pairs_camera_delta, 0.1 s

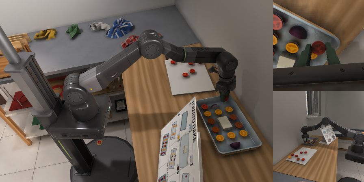R 467 35 1124, 21 75 62, 74 -54 40, 32. Base. Camera 938, -13 -70 -71

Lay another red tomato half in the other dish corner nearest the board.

position x=+7 y=+19 z=+15 rotation rx=-0.1 ry=+0.2 rz=-0.2 grip=-2 | base forward=+0 left=+0 turn_left=+0.0
